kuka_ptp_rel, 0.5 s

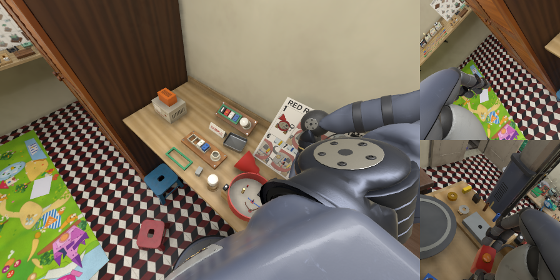R joints 54 115 -100 131 -74 71 64, 86 -404 161, -16 -11 -98, -56 83 0, 31, tips 15 24 124, 24 70 125, 6 70 125, -9 40 58, -21 40 52. L joints 113 51 -75 117 85 -98 64, 470 187 515, 0 0 -100, -100 0 0, 96, tips 15 12 123, 21 -106 124, 4 -106 125, -13 -107 122, -28 -104 102. Torso joints 792. Base. Head -36 54. Camera 107 -42 694, 48 -35 -80, -59 -81 0

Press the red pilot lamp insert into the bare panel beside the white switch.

R: PTP_REL {A1 3.37, A2 -19.29, A3 13.26, A4 -13.14, A5 8.61, A6 6.91, A7 15.72}
R: GRIP(16.2)
R: SET_ring({ring_x -1.0, ring_y 0.8, ring_z -0.5})
R: SET_little({little_x -0.3, little_y 0.8, little_z -0.9})
L: PTP_REL {A1 0.06, A2 0.46, A3 0.16, A4 0.39, A5 0.17, A6 -0.01, A7 0.00}
